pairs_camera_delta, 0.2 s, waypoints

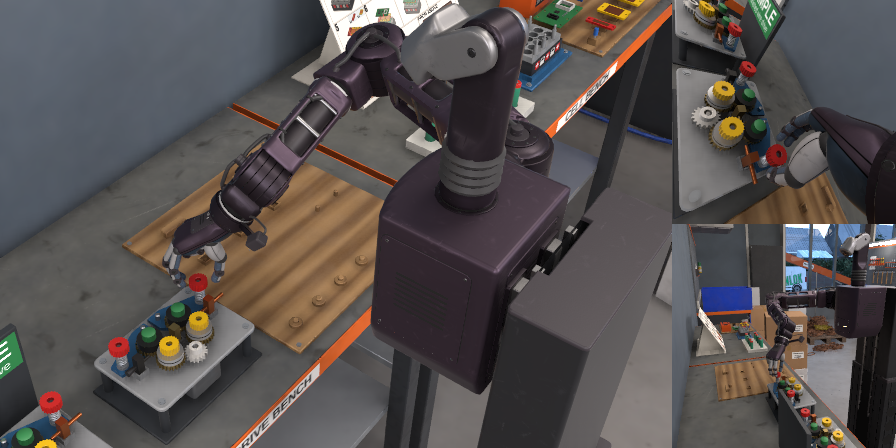R -204 79 1378, -4 75 66, -100 1 -7, 36, tips 11 15 104, 20 63 106, 6 64 105, -8 36 48, -18 34 44. Base. Camera 1990, 3 -75 -67

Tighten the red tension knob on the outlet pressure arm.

position x=+48 y=-56 z=-11 rotation rx=+0.0 ry=+0.1 rz=-0.1 grip=+1 thumb thumb_x=+2 thumb_y=-1 thumb_z=+0 index index_x=+0 index_y=+0 index_z=+0 middle middle_x=+0 middle_y=-1 middle_z=+0 ring ring_x=+0 ring_y=-2 ring_z=+5 little little_x=+1 little_y=-1 little_z=+5 | base forward=+0 left=+0 turn_left=+0.0
